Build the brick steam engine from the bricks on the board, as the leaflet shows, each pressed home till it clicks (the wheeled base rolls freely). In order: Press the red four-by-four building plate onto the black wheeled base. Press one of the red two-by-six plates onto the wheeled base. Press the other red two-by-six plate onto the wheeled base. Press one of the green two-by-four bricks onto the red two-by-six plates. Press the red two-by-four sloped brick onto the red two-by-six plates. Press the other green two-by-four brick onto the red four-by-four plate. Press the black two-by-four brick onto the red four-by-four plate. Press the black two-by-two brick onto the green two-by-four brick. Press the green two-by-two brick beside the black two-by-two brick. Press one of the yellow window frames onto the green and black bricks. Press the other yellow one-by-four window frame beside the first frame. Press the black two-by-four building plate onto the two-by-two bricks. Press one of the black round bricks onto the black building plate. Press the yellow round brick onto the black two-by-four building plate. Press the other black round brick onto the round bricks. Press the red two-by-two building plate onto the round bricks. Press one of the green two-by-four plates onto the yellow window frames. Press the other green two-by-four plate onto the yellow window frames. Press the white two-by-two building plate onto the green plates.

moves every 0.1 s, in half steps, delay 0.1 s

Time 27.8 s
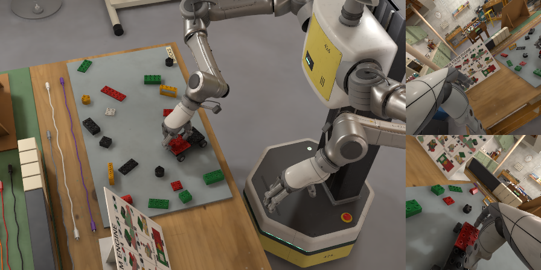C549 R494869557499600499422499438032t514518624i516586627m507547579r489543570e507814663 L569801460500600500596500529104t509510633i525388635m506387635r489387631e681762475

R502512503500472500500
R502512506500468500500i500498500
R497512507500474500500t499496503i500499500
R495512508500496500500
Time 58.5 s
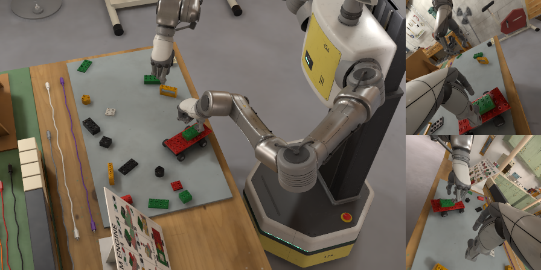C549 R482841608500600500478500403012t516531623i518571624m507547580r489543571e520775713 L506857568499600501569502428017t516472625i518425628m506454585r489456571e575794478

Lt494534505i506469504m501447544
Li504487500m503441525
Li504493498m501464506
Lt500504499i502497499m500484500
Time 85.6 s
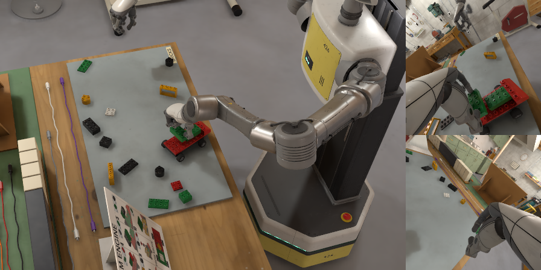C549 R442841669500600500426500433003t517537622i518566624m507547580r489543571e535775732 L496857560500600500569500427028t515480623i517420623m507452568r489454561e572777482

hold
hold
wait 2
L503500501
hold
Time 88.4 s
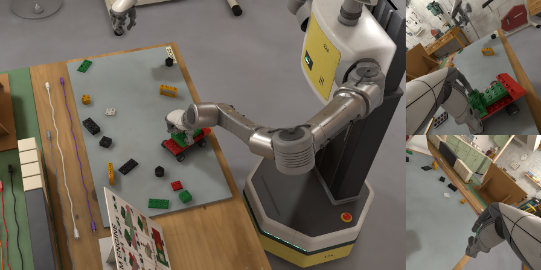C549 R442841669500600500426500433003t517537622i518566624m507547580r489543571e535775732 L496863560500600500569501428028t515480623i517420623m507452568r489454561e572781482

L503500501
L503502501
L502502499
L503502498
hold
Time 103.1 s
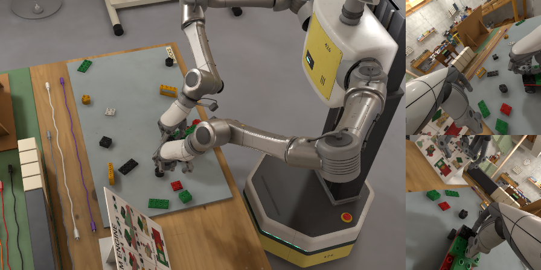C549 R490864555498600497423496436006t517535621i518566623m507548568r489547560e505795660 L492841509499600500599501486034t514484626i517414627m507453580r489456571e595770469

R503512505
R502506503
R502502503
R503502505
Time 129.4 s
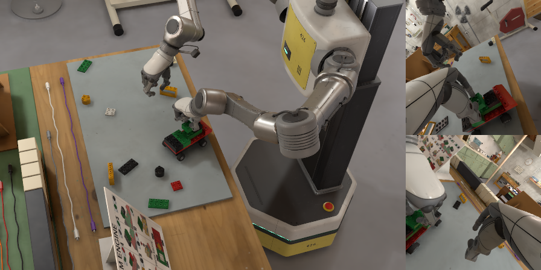C549 R476841590500600500426500433012t516531622i518571624m507547580r489544571e495759691 L502854565500600500568500427006t517465622i518434624m507452570r489454562e572769486

Rt497489509i499515510m499501517
Rt495474512i504529512m498520541
Rt494466508i504533506m498546549
Rt495472501i507523500m500557534
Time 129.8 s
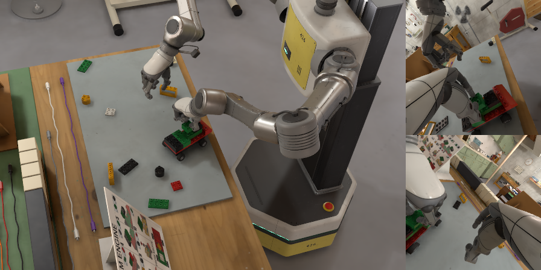C549 R476841590500600500426500433034t513518632i518589635m506549602r489544571e495759691 L502854565500600500568500427006t517465622i518434624m507452571r489455563e572769486

Ri505511498m502539513
Rt499494498m502523500
hold
hold
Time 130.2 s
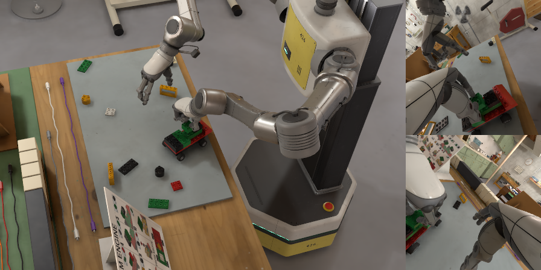C549 R476841590500600500426500433104t509491633i525612635m506609636r489544571e495759691 L502854565500600500568500427006t517465622i518434624m507452571r489455563e572769486

Rm500502500
Rt501505501i500496501m500497501
Rt501508501i500492501m500493500 L503502501505502504500
R501496502t502510501i500490501m500490500 L503508498510504505500
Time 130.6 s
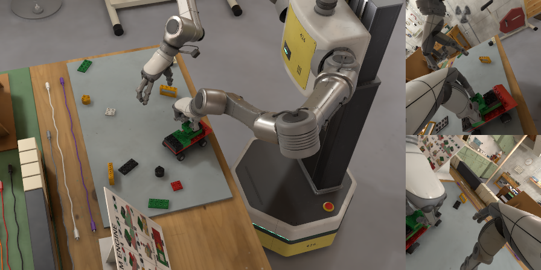C549 R476841590500600500426500433101t509493633i525610635m506610635r489544571e495759691 L502854565500600500568500427006t517465622i518434624m507452571r489455563e572769486

Rt502510500i500490500m500490500 L504514500t501496499m500500501r500500501
Rt502510500i500490500m500490500 L504516502
Rt502510500i500490500m500490500 L503512505
Rt502511500i500490500m500489500 L502508503
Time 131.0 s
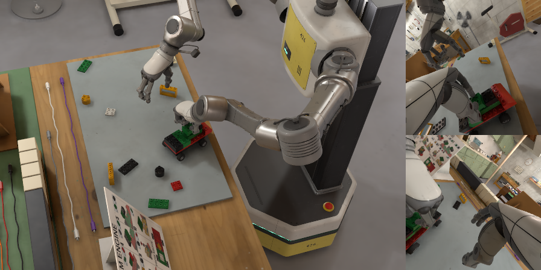C549 R476841590500600500426500433074t511506634i525596636m506597635r489544571e495759692 L503857565498600504567504426006t517465622i519434624m507452572r489455564e574772484

Rt502511500i500490500m500489500 L502504503
Rt502510500i500490500m500489500 L504504502
Rt502509500i500489500m500490500
Rt501508500i500494499m500495500 L501502502
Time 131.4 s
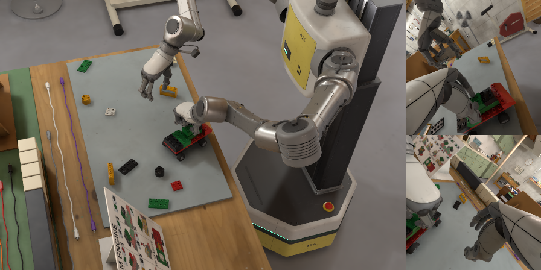C549 R476841590500600500426500433044t514521634i525581636m506581635r489544571e495759691 L503858565498600504567505426006t517465622i519434624m507452572r489455564e574774483

Rt500502500i500494499m500495500
Rt500502500m500496500
Ri500499500m500499500
Rt500506499i500498500m500498499r500500498
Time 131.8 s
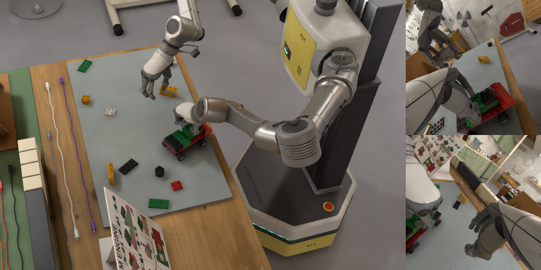C549 R476841590500600500426500433035t514524634i525575635m506576635r489544571e495759691 L503858565498600504567505426006t517465622i518434624m507452572r489455564e573774483

R503500505t500501500i500500501m500499500r500500501 L501502502
R507508519500494500500t500501500i501500500m500498500r500500501 L501508502
R511520538500486500500t500505499i500498499m500496499r500500499 L502516503
R515536564499472498500t500499500i501500500m501500500r501500500e507522567 L504522502t501495499i500505499m500500499r500500499
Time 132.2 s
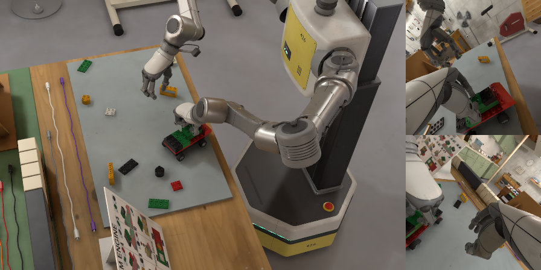C549 R477842592500600500428500431031t515527634i526575635m506575635r489544571e495760693 L502859565498600504567505426006t517465622i518434624m507452572r489455564e573775483

R518548586499458498500i500501501r500500501e516526592 L503526501500500500500i501506498m500500498r500500498
R520554597499448498500m500502501r500500501e524524596 Lt500493499i501507498m500499497r500499498
R522558597499444498500e529516586 Li501508498r500499498
R519554585499454498500e528506565 L502510499t500491499m500500498r500499498
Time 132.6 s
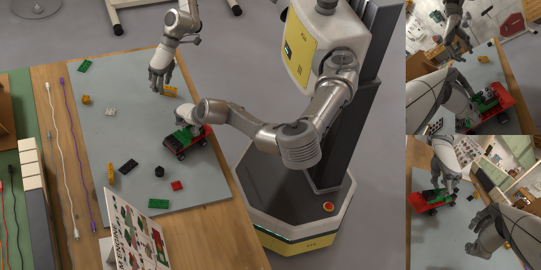C549 R481852610500600500453500412032t515526634i526575636m507575635r489544572e498764711 L503860566497600505567506426007t517466621i519434623m507452570r489454562e573777483

R516546568500466500500e522500545 L502498499t500491499m500500499
R512536547502478499500e511502521 L501498497t501491498m500500499
R508524528e504502509 L502498499t501491498
R506512513502496499500e499504503 Lt501492498
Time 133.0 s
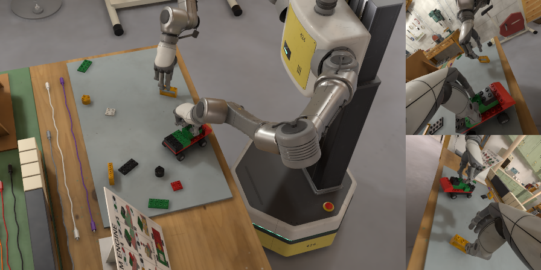C549 R483862623500600500474500404033t515526634i526575636m507575635r489544572e503766722 L502859565498600505567505426006t517465622i518434624m507452568r489453561e573776483

R503504505500498500500e498502497 Lt500495499i501505498
Re497498495 Lt500496499i501504498m500500501r500501501
Lm500501503r500501502
Lr500501503
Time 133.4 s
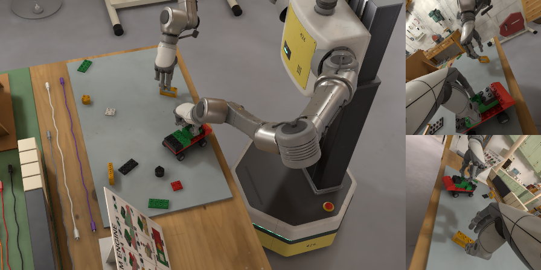C549 R484863624500600500475500403033t515526634i526575636m507575635r489544572e504767723 L503859566498600504567505426006t517465622i518434624m507452569r489454561e573775483

Li501505498
Lt500495498i501506497r499500500
L503500501t500494498i501507497m500499499r500499498
Lt500495498i501506497m500499498
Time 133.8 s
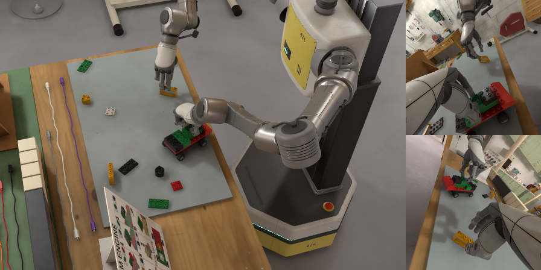C549 R484863624500600500475500403033t515526634i526575636m507575635r489544572e503767723 L503859565498600504567505426006t517465622i518434624m507452571r489455563e573775483

Lt500496499i501504498m500500499
L502500499t500496499m500501501r500501501
Lt500496499m500501502r500501502
Lt500496499
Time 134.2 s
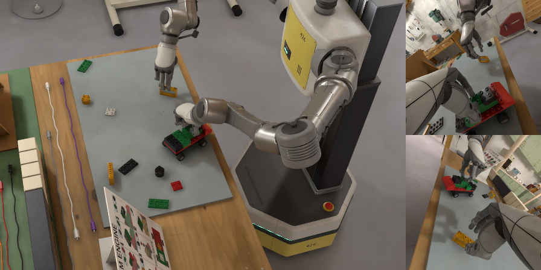C549 R484863624500600500475500403033t515526634i526575636m507575635r489544572e503767723 L503859565498600504567505426006t517465622i518434624m507452570r489454562e573776483

Lt500496499i501505498
R502500499t500501501i500497500m500498500 Lt500495498i501507497m500499499r500500499
R503512498t501504501i500493500m500495500 Lt500494498m500499498r500499498
R504522500m500495500 Lt500495498m500499498
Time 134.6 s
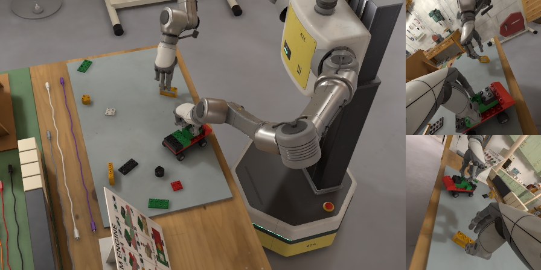C549 R484863624500600500475500403031t515527634i526573636m507574635r489544572e503767723 L503859565498600504567505426006t517465622i518434624m507452571r489455563e573776483

R503522501t501506500i500493500m500495500 L503500501t500497499i501504498
R503518501t501506500i500493500m500495500 Lm500500501r500501501
R503514501t501505500i500493500m500495500 Lm500501502
R503508501t501505500i500493500m500495500 Lt500496499i501505498r500501502
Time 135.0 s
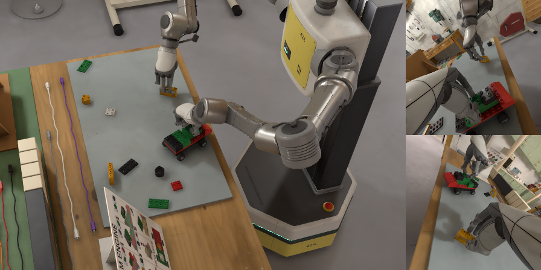C549 R484868624500600500475500403016t516534635i526564636m507567636r489544572e502772723 L503859565498600504567505426006t517465622i518434624m507452570r489454562e574776483

Rt500501500i500498499m500495500 Li501506498r500500501
Rm500495500 Lt500495499m500500499r500499499
Rt501508498i499493498m500498499 Lt500494498i501507497m500499498
Rt502517495i498490498m500496497r500500497 Lt500493498i501508497m500499498r500499498
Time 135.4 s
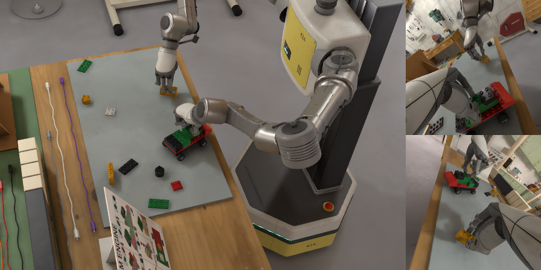C549 R484869624500600500475500403013t516533635i526562636m507562636r489544572e502773723 L503859565498600504567505426006t517464622i518434624m507452570r489454562e574776483

Rt503525491i497487496m500492495 Lt500492498i501509497m500499498
Rt503525491i497487495m499491495r500500497 Lt500492498
Rt502523492i497486495r500500497 Lt500492497r500500499
Rt502523492r500500497 Lt500492497
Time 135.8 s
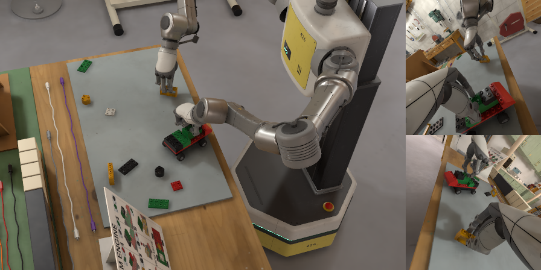C549 R484869624500600500475500403010t516536634i526561636m507563635r489544568e502773723 L503859565498600504567505426006t517465622i518434624m507451568r489454561e573775483

Rt502523492r500500497
Rt502523492r500501497e500520507
Rt502523492r500501497e502540518
Rt502523492r500501497e504552524
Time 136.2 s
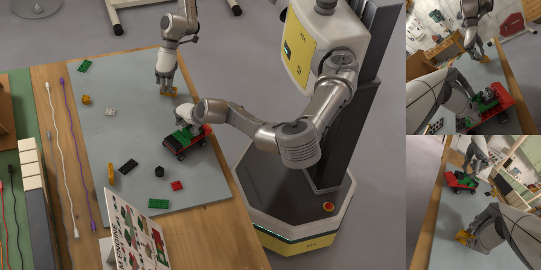C549 R484869624500600500475500403010t516535635i526561637m506563635r489544564e502774724 L503859565498600505567505426006t517465622i518434624m507451568r489454560e574776483

Rt502523492e505556526
R502500499t502523492r500501498e504560521
Rt502523492e506566520
Rt502523492r500501499e507568522 Lt500492497
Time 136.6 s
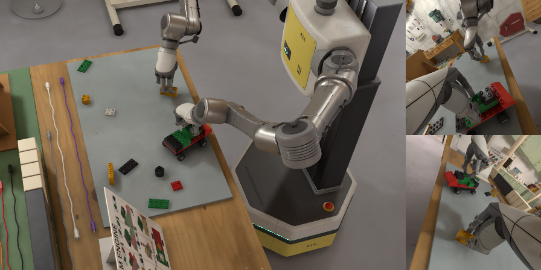C549 R484869624500600500475500403010t516535635i526561637m506563635r489545561e503786730 L503859565498600505567505426006t517465622i518434624m507451568r489454560e574776483

R503500501500500500500t502523492e507568515 Lt500492497
Rt502523492e509574511 Lt500492497i502509496
R502500499t502523492e511578510 Lt500492497
Rt502523492e512580504 Lt500492497
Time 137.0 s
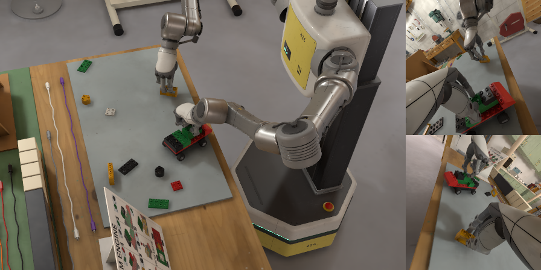C549 R484869624501600500475500403010t516535635i526561637m506563635r489546560e505800734 L503859565498600505567505426006t517465622i518434624m507451568r489454560e574776483

R503488501t502523492e509554503 Lt500496499i501504498
R503466501t502523492e503512501 Lt500500501i499500500
R502438499500494500500t502523492 L503496501t500501500i500499500
R501410494500486500500t502523492 L503492501i500499500
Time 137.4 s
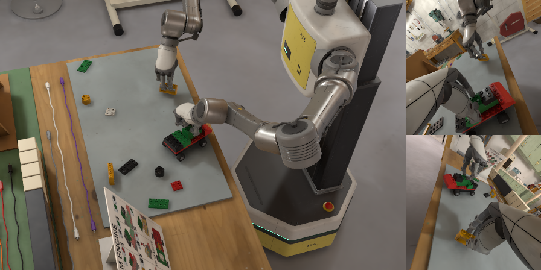C549 R484864624500600500475500403010t516535635i526561637m506563635r489546560e508810735 L503859565498600504567505426006t517465622i518434624m507451568r489454560e574776483

R505400475501476502500t502523492m500492497 L500482496t500502500i500498500
R512404445500468500500t502523492 L493470485t499504500i499496500m500501505r500502504
R519428412500462500500t502523491 L478464466m500502508r500501506
R524462389500458500500t502523492m500491496 L462464441497496499500m500502508r500501506
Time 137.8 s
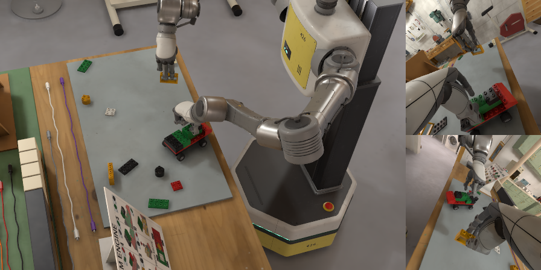C549 R485845616500600500494500400010t516535635i526561637m507563635r489546560e503798730 L501855563498600505567505426011t517468622i518431624m507452571r489455563e575772483

R526488378500456500500t502523492 L446464420496494498500m499500506r500501506
R526496374500454500500t502523492 L438464407496494498500m499500504r500501505
R527496376500454500500t502523492 L435466406494494499500
R527498376500456500500t502523492e474504360 L438468407494492499500
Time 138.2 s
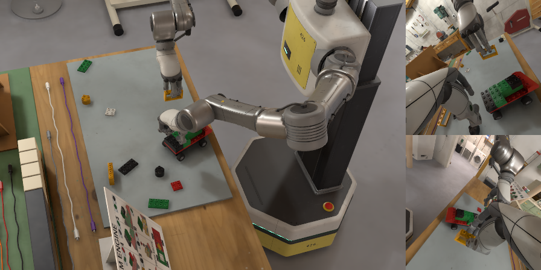C549 R490842590500600500528500404010t516536634i526561637m508563635r489546560e491799704 L489848546499600503570503428012t516469622i518429624m506453579r489456570e576762486

R526498378498460501500t502523492e484504358 L446472416496494498500e487516501
R526500381498464501500t502523492e497504359 L454474429496496498500
R524504394497472499500t502523492 L465480449m500499501
R520514413498480501500t502523492 L474486464497498499500
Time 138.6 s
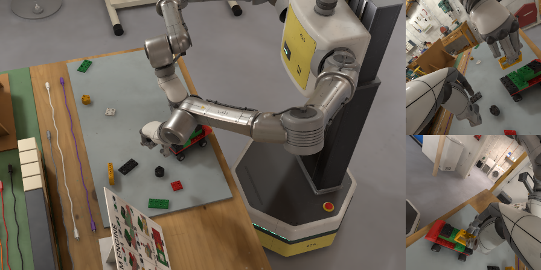C549 R496842564501600501554500416010t516536634i526561637m508563635r489546560e488799673 L478843528500600501572501431012t516469622i518429624m506453579r489456571e575764485

R513524442498488501500t502523492 L484490479498498501500
R506528472t502523492
R503524493t502523492
Rt502523492
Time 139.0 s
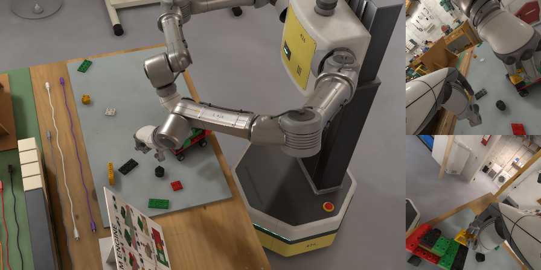C549 R498848552501600501561500421010t516536634i526561637m508563635r489546560e490802657 L475842524500600501573500432013t516469622i518429624m506453580r489456571e574766486

R500502504t502523492
Rt502523492
R501498502498500501500t502523492
R500500504499502498500t502523492
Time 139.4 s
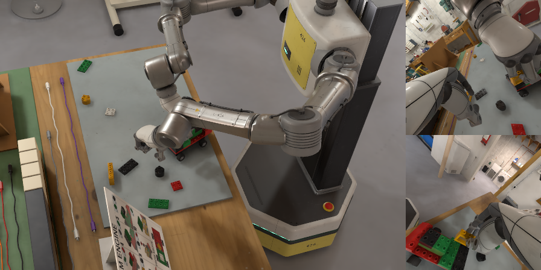C549 R498849552500600500560500420010t516536634i526561637m508563635r489546560e490804657 L475841524500600500573500432013t516469622i518429624m506453580r489456571e574766486

R500506507498504494500t502523492
R498512508497506492500t502523492
R499516506t502523492
R500514504t502523492
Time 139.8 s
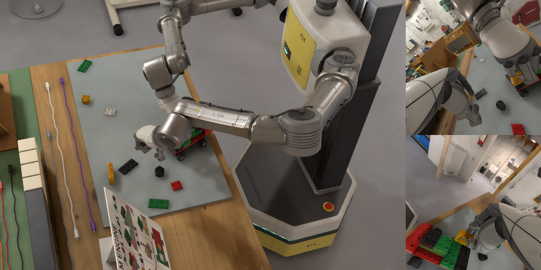C549 R498851553504600499558496418010t516536634i526561637m508563635r489546560e490806659 L475841524500600500573500432013t516469622i518429624m506453580r489456571e574766486

R503510505t502523492
R503506505t502523492
Rt502523492
R501502502t502523492
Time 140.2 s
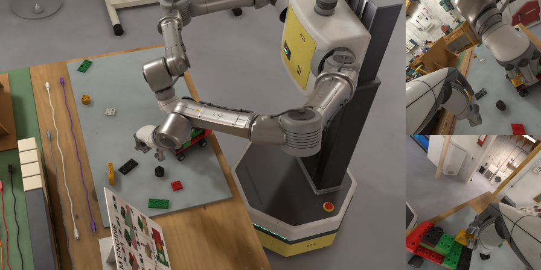C549 R498853554504600499558496418010t516536634i526561637m508563635r489546560e490808660 L475841524500600500573500432013t516469622i518429624m506453580r489456571e574766486

R501502502t502523492
Rt502523492
Rt502523492
Rt502523492
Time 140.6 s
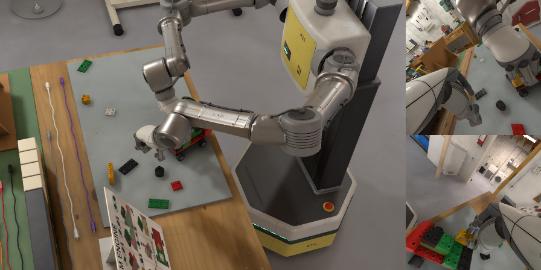C549 R498854553504600499558496418010t516536634i526561637m508563635r489546560e490808659 L475841524500600500573500432013t516469622i518429624m506453580r489456571e574766486

Rt502523492
Rt502523492
R502504503t503523492
R502508503t503523492
R501512502t503523492
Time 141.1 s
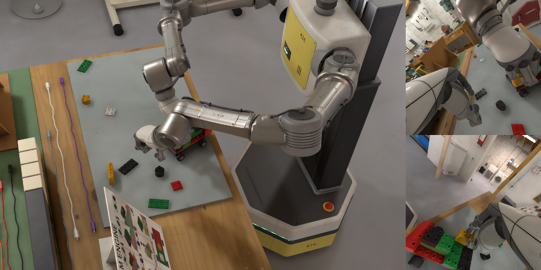C549 R498854554504600498558496418010t516536634i526561637m508563635r489546560e490808660 L475841524500600500573500432013t516469622i518429624m506453580r489456571e574766486

R499514503t503523492
R499514503t503523492
R500514504t503523492
Rt503523492
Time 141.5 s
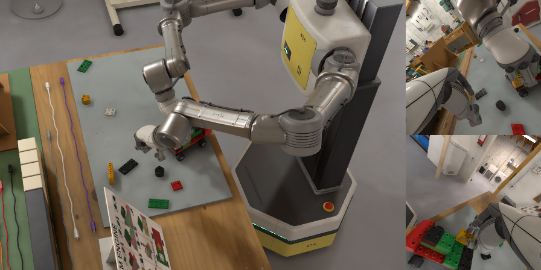C549 R498855553504600498558496418010t516536634i526561637m508563635r489546560e490809659 L476841524500600500573500432013t516469622i518429624m506453580r489456571e574766486

Rt503523492
Rt503523492
Rt503523492
Rt503523492
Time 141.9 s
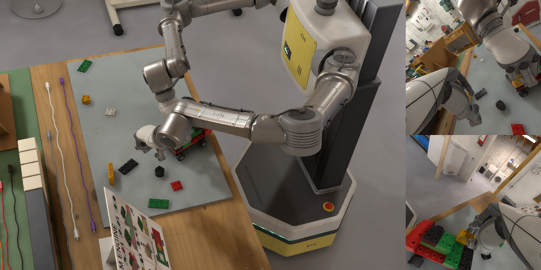C549 R498855553504600498558496419010t516536634i526561637m508563635r489546560e490809660 L476841524500600500573500432013t516469622i518429624m506453580r489456571e574766486

Rt503523492
R501508502t503523492
R501502502t503523492
R500500504t503523492
R500500504t503523492
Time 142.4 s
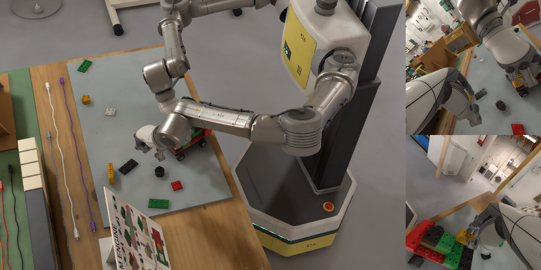C549 R498855553504600498558496419010t516536634i526561637m508563635r489546560e490809659 L475842524500600500573500432013t516469622i518429624m506453580r489456571e574766486

Rt503523492
Rt503523492
Rt503523492
Rt503523492
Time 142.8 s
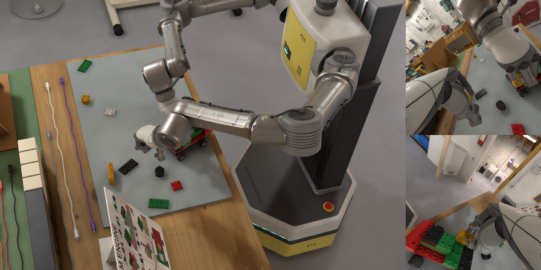C549 R498855554504600498558496419010t516536634i526561637m508563635r489546560e490809660 L475841524500600500573500432013t516469622i518429624m506453580r489456571e574766486

Rt503523492
Rt503523492 Le497522495
Le500538488
Le502550484
Le500554486
